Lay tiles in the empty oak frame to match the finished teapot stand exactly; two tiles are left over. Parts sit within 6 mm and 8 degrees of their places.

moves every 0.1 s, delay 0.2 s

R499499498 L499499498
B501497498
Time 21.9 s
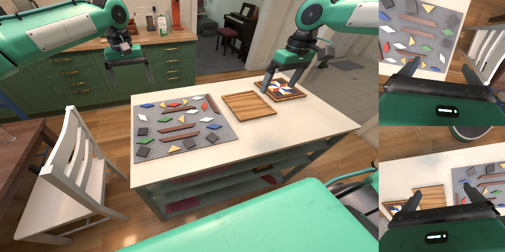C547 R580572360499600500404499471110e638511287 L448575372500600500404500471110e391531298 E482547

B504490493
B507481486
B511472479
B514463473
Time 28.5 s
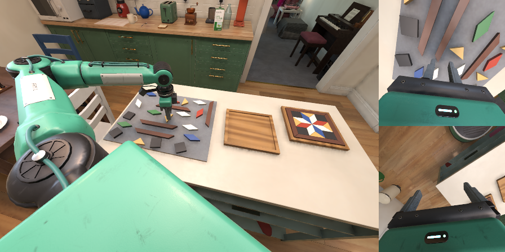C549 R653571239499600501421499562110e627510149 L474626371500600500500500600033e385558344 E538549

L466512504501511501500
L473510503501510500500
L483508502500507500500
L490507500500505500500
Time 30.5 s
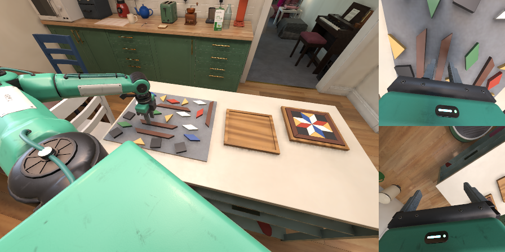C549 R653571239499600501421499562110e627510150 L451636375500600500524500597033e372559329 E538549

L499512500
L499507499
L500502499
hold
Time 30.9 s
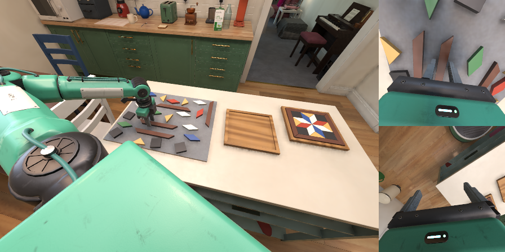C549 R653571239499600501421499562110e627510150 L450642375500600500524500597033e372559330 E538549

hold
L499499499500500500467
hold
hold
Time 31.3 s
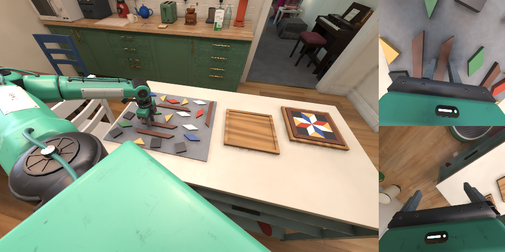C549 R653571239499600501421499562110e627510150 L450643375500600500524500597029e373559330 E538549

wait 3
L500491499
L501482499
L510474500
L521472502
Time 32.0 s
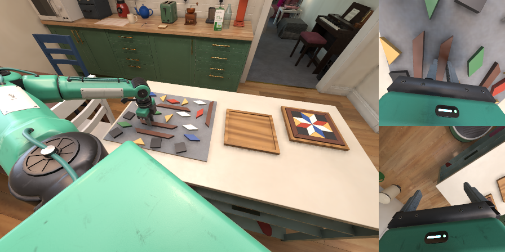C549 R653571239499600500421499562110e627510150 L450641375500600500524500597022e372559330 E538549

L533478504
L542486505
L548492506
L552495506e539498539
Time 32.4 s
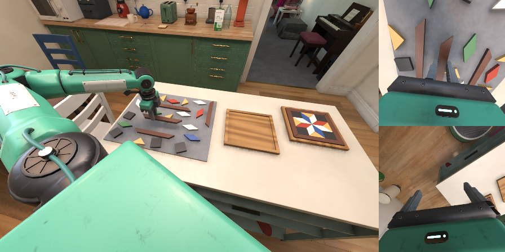C549 R653571239499600501421499562110e627510150 L456632375500600500524500597022e376559335 E538549

L553497506e543496538
L553498506e545497535
L553499506e547499531
L553499506e548499528
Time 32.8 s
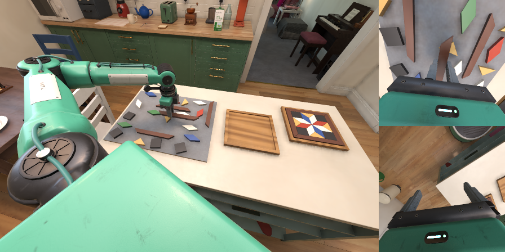C549 R653571239499600500421499562110e627510149 L478629378499600500524500597022e393559351 E538549

L553498506e549499525
L552498506e550500522
L551499506e550500518
L552499506
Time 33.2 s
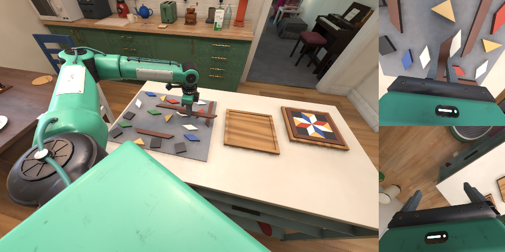C549 R653571239499600500421499562110e627510149 L501629381499600500524501597022e414558363 E538549

L553498506
L552498506
L552499506
L551499506e554500503
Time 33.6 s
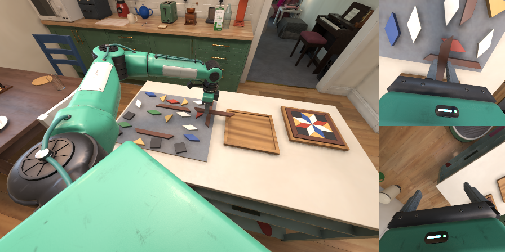C549 R653571239499600500421499562110e627510149 L527629384499600499524501597022e436559370 E538549

L551499506
L552499506
L548502506
L543505506
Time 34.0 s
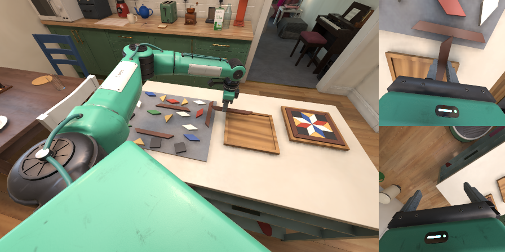C549 R653571239499600500421499562110e627510149 L547629386499600499524501597022e459559371 E538549

L535508505
L526510503
L516510502
L508509502
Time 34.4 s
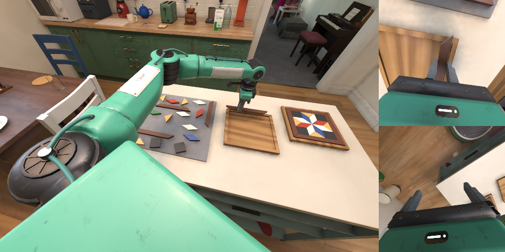C549 R653571239499600501421499562110e626510149 L570631389499600499524501597022e480562367 E538549

L502505501
hold
hold
hold
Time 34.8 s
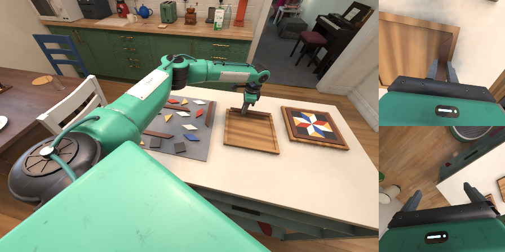C549 R653571239499600501421499562110e626510149 L575636389500600500524500597022e486565365 E538549

L499499500
hold
hold
hold
hold
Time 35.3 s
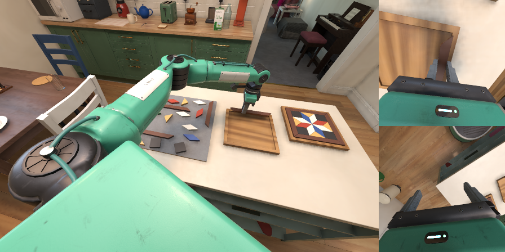C549 R653571239499600501421499562110e626510149 L576636390500600500524500597022e486565365 E538549

hold
hold
L497499500
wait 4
L498502499
L498504499e503500499
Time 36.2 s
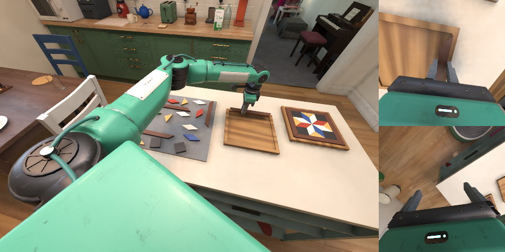C549 R653571239499600501421499562110e626510149 L575636390500600500524500597022e486565365 E538549

L498505499
L499503500500500499500
L498504499
L498504500
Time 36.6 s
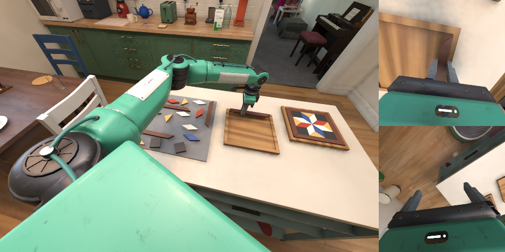C549 R653571239499600501421499562110e626510149 L575638389500600500524500597022e486565365 E538549

L499504500
hold
hold
hold
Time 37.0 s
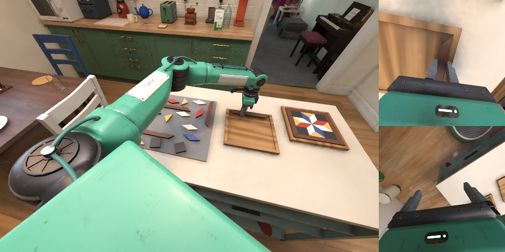C549 R653571239499600501421499562110e626510149 L575640389500600500524500597022e486566365 E538549

L498500500
L498501501
hold
L499500500500500500510
L499499499500500500507
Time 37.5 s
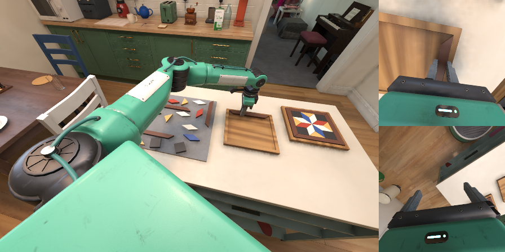C549 R653571239499600501421499562110e626510149 L575641390500600500524500597022e486567365 E538549

hold
L498499500
hold
hold
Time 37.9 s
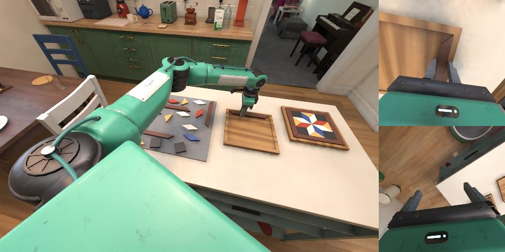C549 R653571239499600501421499562110e626510149 L575641390500600500524500597029e486567365 E538549

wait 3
L499494499
L497487500500500500504
L488480502
L478478503
L466482505
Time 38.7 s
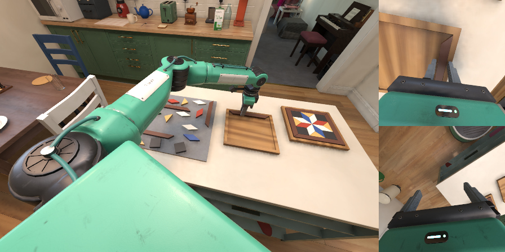C549 R653571239499600501421499562110e626510149 L575639390500600500524500597029e485566365 E538549

L456488506e459491509
Re501498503 L449493508e454492508
L447497508e454495506
L446500508e452500503
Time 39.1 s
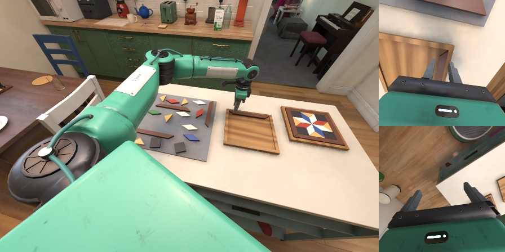C549 R653572239499600501421499562110e626510149 L561632392500600500524500597033e471562369 E538549

L445498509e451498500
L446500508e454499498
L446499508e454497495
L446500507
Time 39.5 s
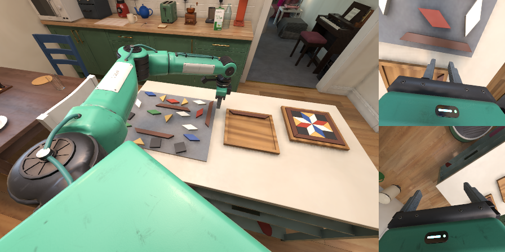C549 R653571239499600501421499562110e627509149 L541630396500600500524500597033e449560371 E538549

L446498508500501500500
L445501508
L447500508
L446500508
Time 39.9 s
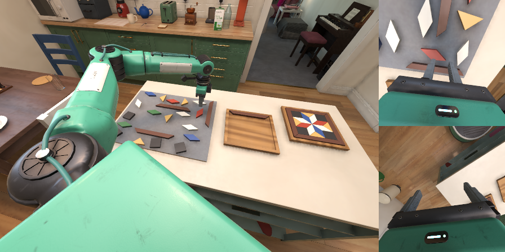C549 R653571239499600501421499562110e627510149 L518630400500600500524500597033e428559368 E538549

L447500507e464497485
L449502507
L454503507
L462507505
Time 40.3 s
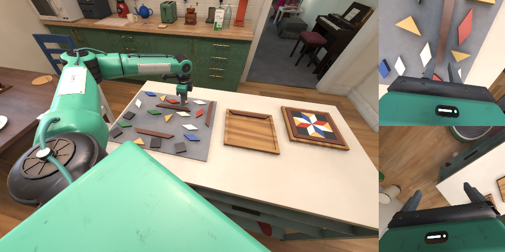C549 R653571239499600501421499562110e627510149 L492631404500600500525500597033e410559361 E538549

L471509504
L481509503
L489507501
L495504499
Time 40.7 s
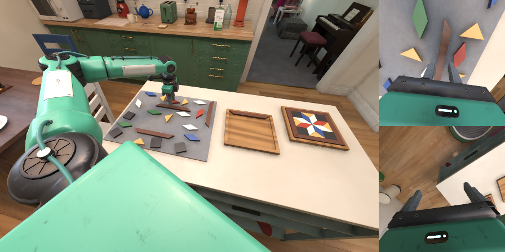C549 R653571239499600501421499562110e627510149 L475634407501600500525500597033e399560355 E538549

hold
L500499499
hold
hold
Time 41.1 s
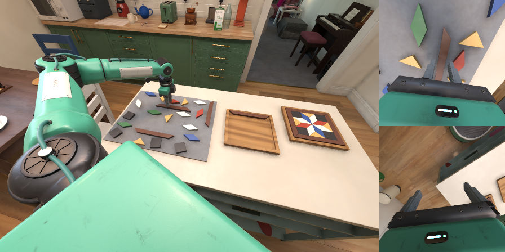C549 R653571239499600500421499562110e627510149 L472636407500600500525500597033e397560354 E538549

hold
hold
L501499499
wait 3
L501505499
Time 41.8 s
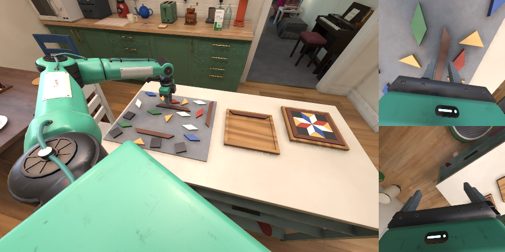C549 R653571239499600500421499562110e627510149 L472636407500600500525500597033e398560354 E538549

L502511498
L501513499
L500511499
L499506499
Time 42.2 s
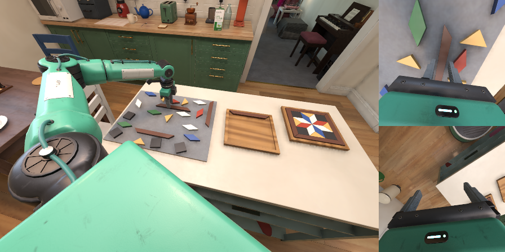C549 R653571239499600501421499562110e627510149 L473640407500600500525500597033e398561355 E538549

L499502499
hold
hold
L500499499500500500467
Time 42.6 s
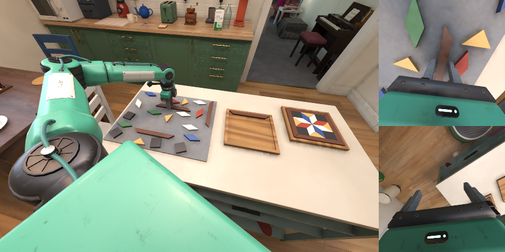C549 R653571239499600500421499562110e627510149 L473642407500600500525500597033e399562355 E538549

hold
hold
hold
hold
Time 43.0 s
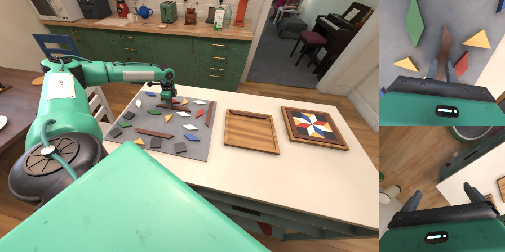C549 R653571239499600501421499562110e627510149 L473642407500600500525500597022e399562355 E538549

hold
L499488499
L501478498
L508473494
L518474487e505492504
L528481481e512493508
